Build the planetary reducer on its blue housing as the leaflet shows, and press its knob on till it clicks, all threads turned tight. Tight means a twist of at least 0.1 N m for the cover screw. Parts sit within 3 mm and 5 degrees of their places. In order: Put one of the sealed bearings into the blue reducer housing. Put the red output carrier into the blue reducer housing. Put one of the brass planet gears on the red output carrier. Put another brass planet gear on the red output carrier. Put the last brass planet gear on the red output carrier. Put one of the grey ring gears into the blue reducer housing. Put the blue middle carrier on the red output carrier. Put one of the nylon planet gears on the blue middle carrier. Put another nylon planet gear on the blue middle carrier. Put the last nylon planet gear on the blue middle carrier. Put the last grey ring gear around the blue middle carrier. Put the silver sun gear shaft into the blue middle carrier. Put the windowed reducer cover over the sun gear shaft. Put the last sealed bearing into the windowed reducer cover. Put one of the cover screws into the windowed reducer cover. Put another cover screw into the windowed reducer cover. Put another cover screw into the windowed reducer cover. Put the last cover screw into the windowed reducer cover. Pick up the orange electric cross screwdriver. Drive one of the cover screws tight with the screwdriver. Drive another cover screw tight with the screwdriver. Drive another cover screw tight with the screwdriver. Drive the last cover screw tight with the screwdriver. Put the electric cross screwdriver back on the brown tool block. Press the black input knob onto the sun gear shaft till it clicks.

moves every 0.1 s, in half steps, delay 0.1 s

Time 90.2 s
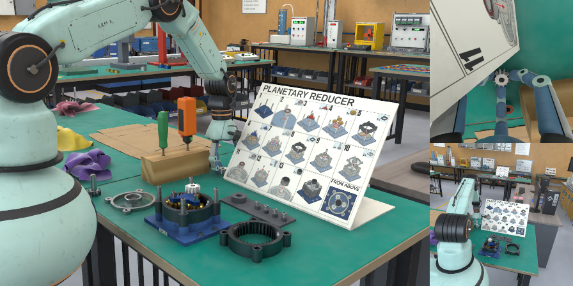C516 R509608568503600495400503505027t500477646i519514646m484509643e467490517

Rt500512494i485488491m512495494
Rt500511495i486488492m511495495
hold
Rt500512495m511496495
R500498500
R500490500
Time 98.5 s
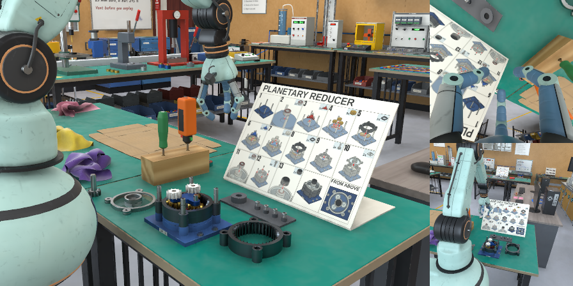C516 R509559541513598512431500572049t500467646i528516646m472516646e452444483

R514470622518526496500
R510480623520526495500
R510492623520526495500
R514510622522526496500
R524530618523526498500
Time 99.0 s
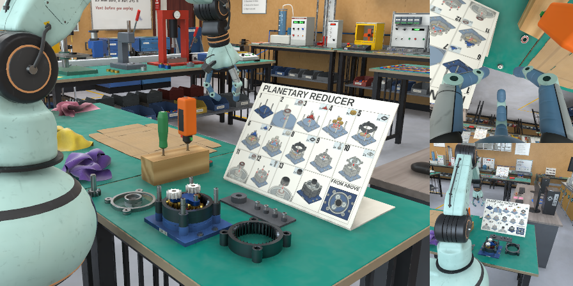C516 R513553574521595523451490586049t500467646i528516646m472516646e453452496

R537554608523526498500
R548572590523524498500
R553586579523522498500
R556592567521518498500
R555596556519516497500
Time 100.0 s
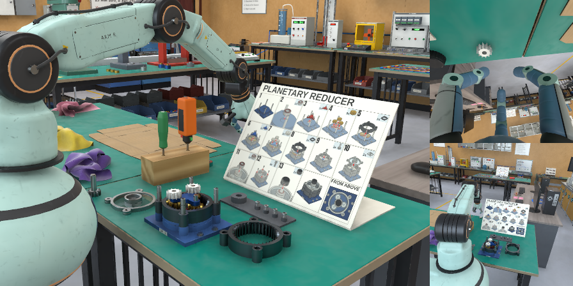C516 R535593610532585542480463591049t500467646i528516646m472516646e468502520

R502516501
R502506499
hold
hold
hold
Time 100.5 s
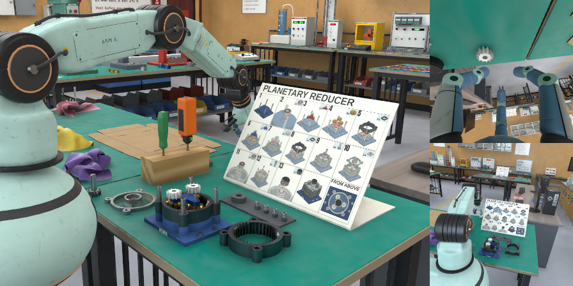C516 R536596610533584542481462591049t500467646i528516646m472516646e468506521

R499510502
R501522502
R501530502
R500528500
R497522497499500502500
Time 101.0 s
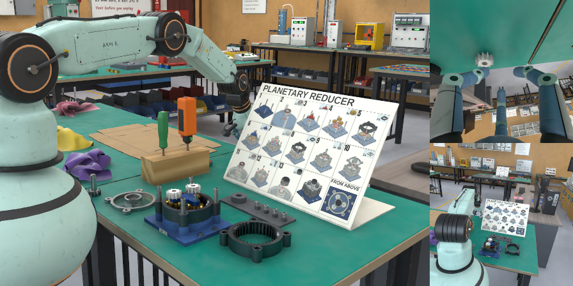C516 R536599611533585542481462591049t500467646i528516646m472516646e469510521

R493512494496502505500
R482506483493508511500
R472504474488512515500
R467504468484512521500t500498501
R465504468482514522500
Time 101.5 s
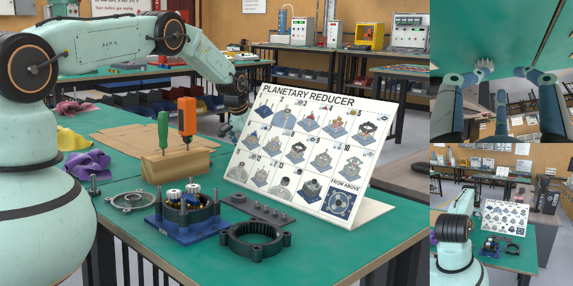C516 R531603606527590535490467594048t500469646i528516646m472516646e468510521

R465504468482514522500t500497501
R465506468482514520500
R465506468481514518500t500497501
R465506468481514518500
R467506468481514518500
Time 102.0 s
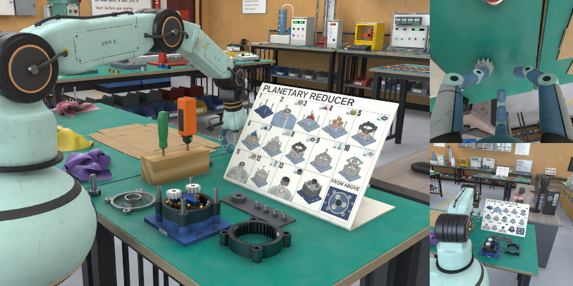C516 R522604598514597518506481598049t500467647i528516646m472516646e467508522

R469506471483514516500
R478500482489510509500
R489492489492506506500
R496484493497506503500
R500480494499510502500t500501499
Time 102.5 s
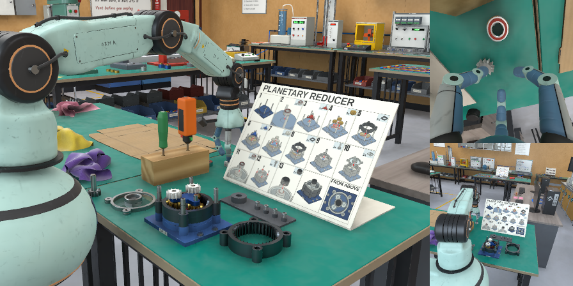C516 R515604591504600504518495598051t500465647i528516646m472516646e466509523

R499484487499524504500
R498494479497540503500
R496500470495550505500
R496500470496550505500
R498500477497538503500
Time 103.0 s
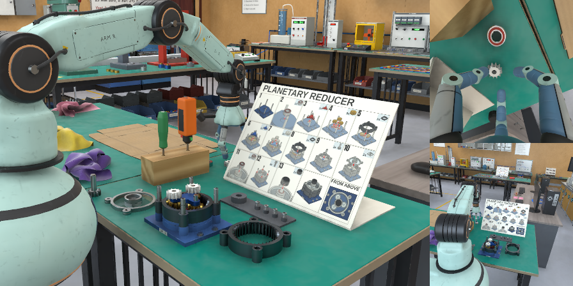C516 R514601586501600501548498588050t500467646i528516646m472516646e467503521

R499500487498524501500
R499500496
R499500498
R501500498500500500500
R500500500
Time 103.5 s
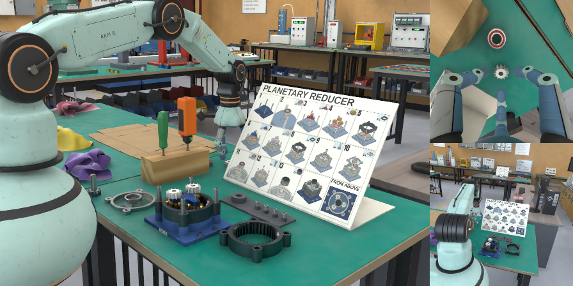C516 R514601583500600500561500579050t500467646i528516646m472516646e467501520

hold
hold
hold
R500502500500506500500
R500504500500516500500
R501508498500526500500
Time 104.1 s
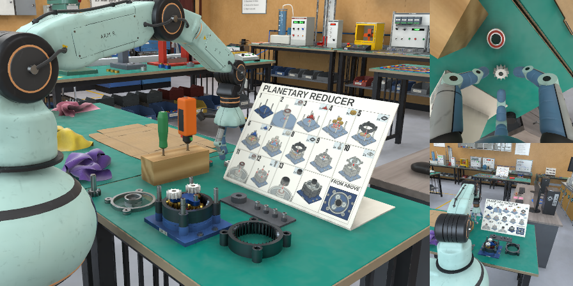C516 R514602583500600500564500577050t500467646i528516646m472516646e467501520

R501512498500534500500
R500518500500530500500
R500524500500520500500
R500526500500510500500
R500520500t500505500i496498500m504498500
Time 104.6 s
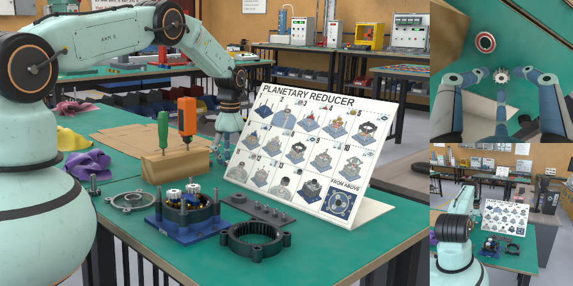C516 R514606583500600500580500560050t500467646i528516646m472516646e468504521

R500510500t500511500i490495500m510494500
R500504500t500511500i490495500
Rt500511500i490494500m510494500
Rt500503499i497498499m504498499
Rt500510495i488493493m513493493
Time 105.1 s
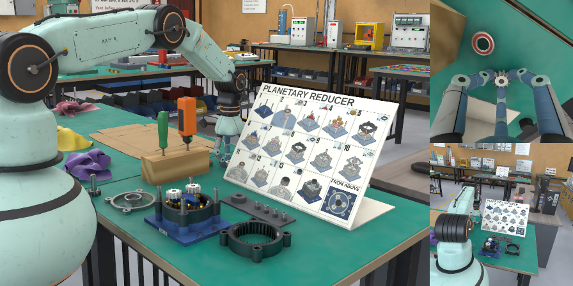C516 R514608583500600500580500560029t500478647i519512647m480511647e468506521

Rt500517491i478487486m522487486
Rt500520490i475486484m524486484
Ri477487485
Ri477487487m523487486
hold
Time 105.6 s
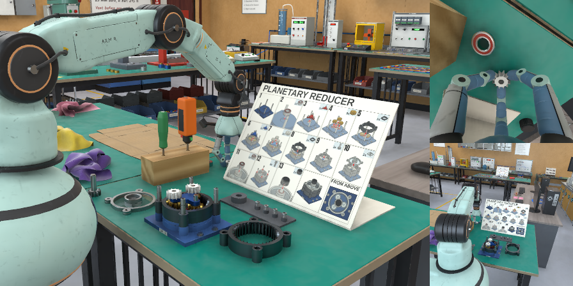C516 R514608583500600500580500560025t500479646i518510645m482510645e468506521

hold
R500490500
R500476500
R498452501
R495430505
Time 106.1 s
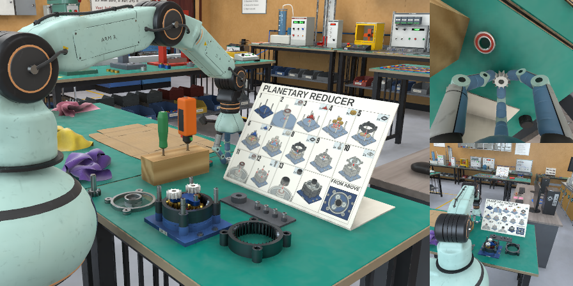C516 R514605583500600500580500560025t500479646i518510645m482510645e468504521

R488406507500502500500
R483392508500504500500
R478378506498504499500
R474374505498504501500
R471376498499506502500
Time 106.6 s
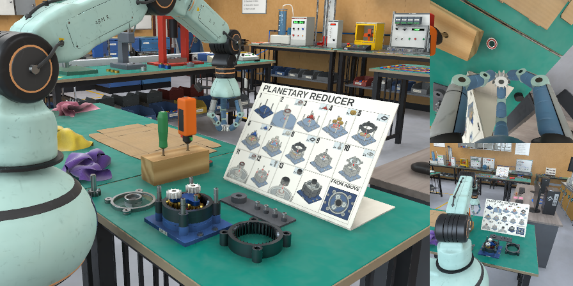C516 R510580585501600500581499558025t500479646i518510645m482510645e463487518

R471378486500506500500
R470388467500506500500
R471402448499508502500
R475426423498510501500
R481454402498510501500
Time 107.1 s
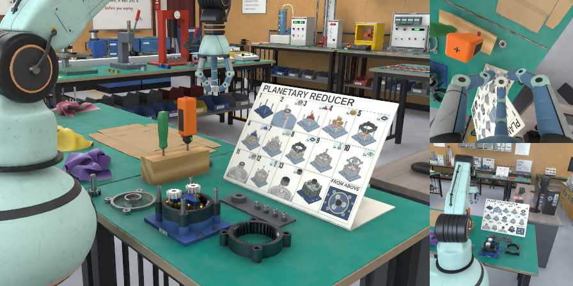C516 R501547576501600501585499552025t500479646i518510645m482510645e455464508

R484480384498510501500
R487502374499510502500
R491518373499510502500
R492528376498510501500
R492536378498510499500
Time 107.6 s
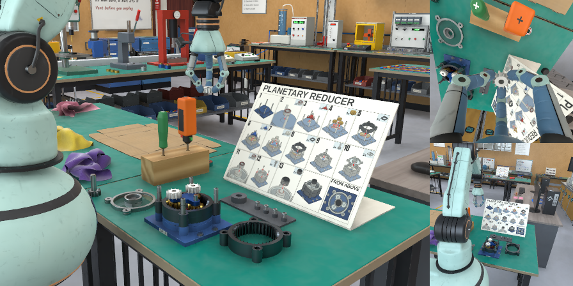C516 R497546544500600501590499544025t500479646i518510645m482510645e448444487

R493540380498510499500
R491544379498510501500
R491546379498510501500
R493548382498512499500
R492552384498512499500
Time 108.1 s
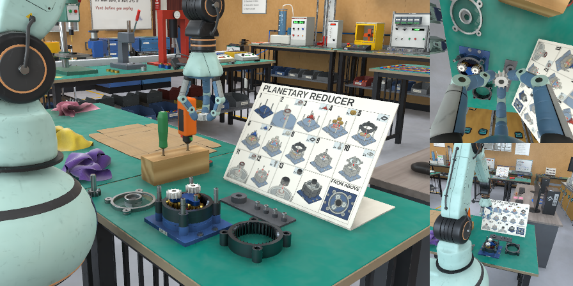C516 R495558511500600501594500535025t500479646i518510645m482510645e445436473

R491556388500512500500
R493560390500510500500
R493564397498510499500
R493568405498510499500
R494564430498508499500
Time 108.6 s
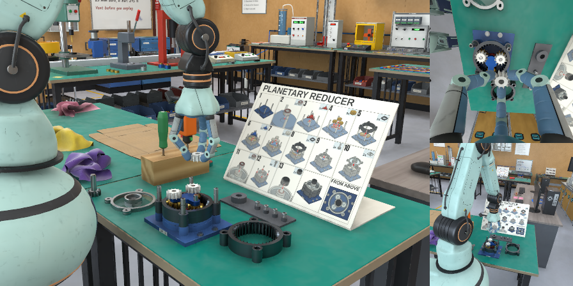C516 R492574482500600501597500525025t500479646i518510645m482510645e450436465

R496558455
R499544481t500519490i477488486m522486486
R500530494
R500516500
hold
